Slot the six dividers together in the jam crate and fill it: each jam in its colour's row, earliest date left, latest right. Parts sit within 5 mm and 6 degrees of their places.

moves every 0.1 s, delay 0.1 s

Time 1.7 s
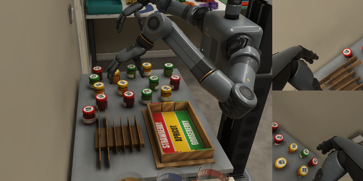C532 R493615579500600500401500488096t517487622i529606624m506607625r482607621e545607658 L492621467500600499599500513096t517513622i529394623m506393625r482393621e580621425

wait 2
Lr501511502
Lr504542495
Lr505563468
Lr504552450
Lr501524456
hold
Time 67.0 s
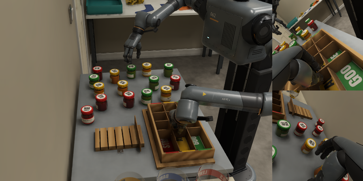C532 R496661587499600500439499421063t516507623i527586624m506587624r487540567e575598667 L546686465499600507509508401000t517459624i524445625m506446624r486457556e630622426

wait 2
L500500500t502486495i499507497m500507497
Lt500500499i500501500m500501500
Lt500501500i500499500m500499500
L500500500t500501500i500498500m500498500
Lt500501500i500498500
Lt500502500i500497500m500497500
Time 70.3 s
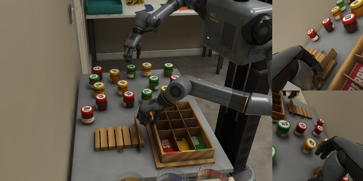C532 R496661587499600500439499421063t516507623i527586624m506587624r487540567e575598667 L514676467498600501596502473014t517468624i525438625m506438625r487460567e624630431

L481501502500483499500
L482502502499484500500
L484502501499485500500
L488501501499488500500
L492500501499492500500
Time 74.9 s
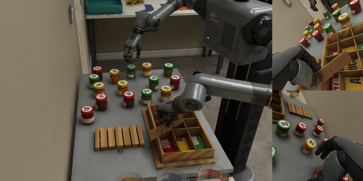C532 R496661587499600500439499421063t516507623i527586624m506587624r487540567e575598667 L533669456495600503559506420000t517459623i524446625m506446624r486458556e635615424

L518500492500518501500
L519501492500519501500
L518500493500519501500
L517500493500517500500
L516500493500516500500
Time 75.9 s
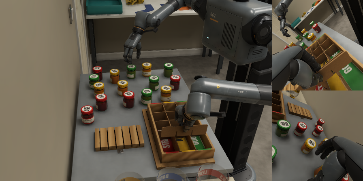C532 R496661587499600500439499421063t516507623i527586624m506587624r487540567e575598667 L548670450495600507511507401000t517459623i524446625m506446624r486458556e637613423

L500506500500501500500
L501511499499502501500
L501511499
L500509500
L501506500
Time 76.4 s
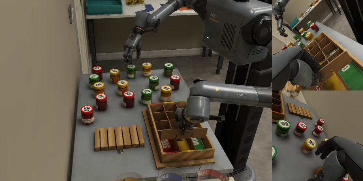C532 R496661587499600500439499421063t516507623i527586624m506587624r487540567e575598667 L548674450494600506509506401000t517459623i524446625m506446624r486458556e636615424

L503504501
L503505501500500499500
L501508500
L499509500500500497500
L497510500501501496500
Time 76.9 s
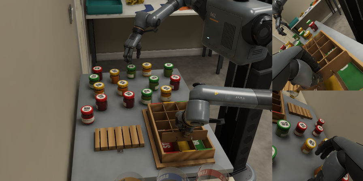C532 R496661587499600500439499421063t516507623i527586624m506587624r487540567e575598667 L549677450496600506509506401000t516459623i524446625m506446624r486458556e636616424

L497512499
L499513499500500499500
L500512500
L500512500
L500512500
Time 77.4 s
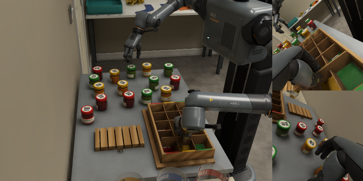C532 R496661587499600500439499421063t516507623i527586624m506587624r487540567e575598667 L548683450499600507509507401000t517459623i524446625m506446624r486458556e633620425

L500511500
L500507500
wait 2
Lt503481492i499512495m500509495
L500499499t501493498i500504499m500503499
Lt500501500i500499500m500499500
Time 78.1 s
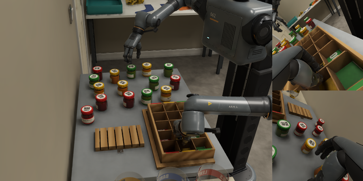C532 R496661587499600500439499421063t516507623i527586624m506587624r487540567e575598667 L548687450499600507509507401000t517459623i524446625m506446624r486458556e633621426

Lt500501500i500499500m500499500
L500500500t500502500i500499500m500498500
Lt500502500i500498500
Lt500506500i501494500m500495500r500501502
Lt500506500m500495500r500501505
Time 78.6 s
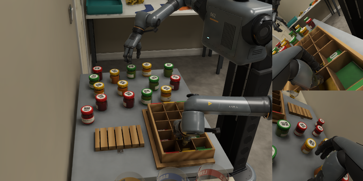C532 R496661587499600500439499421063t516507623i527586624m506587624r487540567e575598667 L548687450499600507509507401003t516462624i524442625m506443625r486458556e633621426

R500496500e499494500 L500496500r500501505e499493499
R500489500e499487500 L500489500i500499500r500501506e499485499
R500481500e500480500 L500481500r500501505e499480499
R501476500e501479500 L500476500r500501504e500478499
R501475500e501480500 L500474500r500500503e500478499
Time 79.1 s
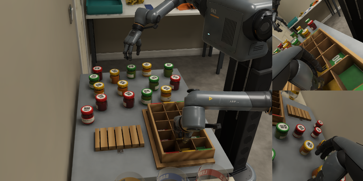C532 R496654587499600500439499421063t516507623i527586624m506587624r487540567e575593667 L548681450499600507509507401013t516468624i525438625m506438625r487460564e632616426

R500477500e501481500 L500477500e500480500
R500479500e500480500 L500480501e500480500
R500481500e500480500 L500481501e500480500
R500481500e499480500 L500481500e500481500
R500483500e499481500 L500483500e500482501
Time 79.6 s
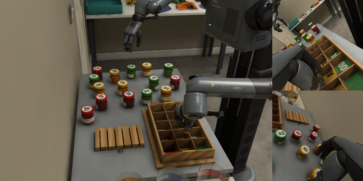C532 R496642587499600500439499421063t516507623i527586624m506587624r487540567e576582667 L548668450499600507509507401013t516468624i525438625m506438625r487460567e633604425

R500488500e498481500 L500488500e499484501
hold
hold
hold
R500499500
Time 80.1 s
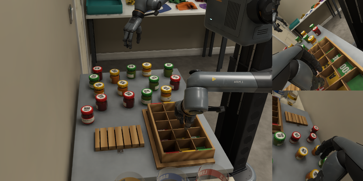C532 R496638587499600500439500421063t516507623i527586624m506587624r487540567e575575667 L548664450499600507509507401013t516468624i525438625m506438625r487460567e632598426

hold
R501500501500499500500 L503499498
R504503502500496500500 L512500495
R509506503500492500500 L523502491499499500500
R515509504500488500500 L535503485
R519512506500485500500 L544504481499499500500
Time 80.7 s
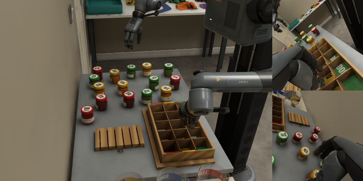C532 R497639588499600500442500418063t516507623i527586624m506587624r487540567e576575667 L551665448499600506509507401013t516468624i525438625m506438625r487460567e637596425

R520514507500483500500 L549505479498499499500
R520515508500483500500e508499501 L550504478t500504500i500497500m500497500
R519514508500483500500 L550503479498500500500t500509500i501492500m500491500
R519514508500482500500 L549502479498499500500t500514500i501487500m500486500
R520514507500482500500 L550501479t500517500i502484500m500483500
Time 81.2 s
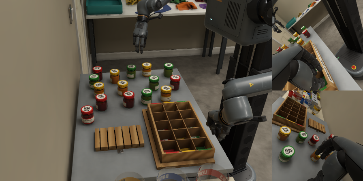C532 R507647591499600500469500405063t516507623i527586624m506587624r487540567e581575667 L577667438499600504511504401017t516470624i525436625m506436625r487460567e656580425

R520515507500482500500 L549500478498499499500t500516500i501485500m500485500e510454504
R520515507500482500500 L547500479e500453503
R520514508500483500500 L542500481498500500500
R519515508501483499500 L532500486
R519515507501482499500 L521500491
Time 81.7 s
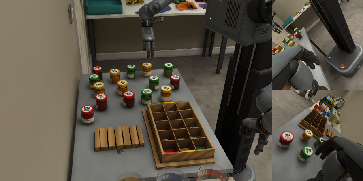C532 R520656596498600500506500400063t516507623i527586624m506587624r487540567e584577667 L605667426499600500512500401059t516491624i527416625m506415625r487460567e660556427

R520514507500482500500 L509500495500500499500
R520514507500483500500 L503500499
R520514508500483500500e495496500
R520514508500482500500
R521513508500483500500
